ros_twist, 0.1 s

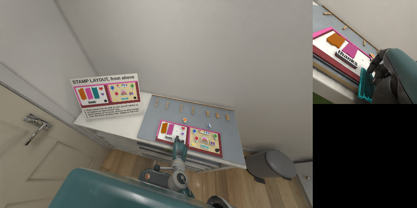R 324 -59 15, 50 0 -87, 87 2 50, 26, tips 16 19 107, 16 76 108, 6 43 74, -10 40 66, -22 39 59. Base. Head 14 54. Camera 121 15 697, 57 14 -81, 24 -97 0

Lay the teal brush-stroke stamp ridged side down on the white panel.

twist: {linear: {x: 0.000, y: 0.000, z: 0.000}, angular: {x: 0.00, y: 0.00, z: 0.00}}
gripper: {position: 0.026}
thumb: {thumb_x: 0.000, thumb_y: 0.000, thumb_z: 0.000}
index: {index_x: 0.000, index_y: 0.000, index_z: 0.000}
middle: {middle_x: 0.000, middle_y: 0.000, middle_z: 0.000}
ring: {ring_x: 0.000, ring_y: 0.000, ring_z: 0.000}
little: {little_x: 0.000, little_y: 0.000, little_z: 0.000}
cmd_vel: {linear: {x: 0.000, y: 0.000}, angular: {z: 0.00}}
head: {pan: 0.00, tilt: 0.00}
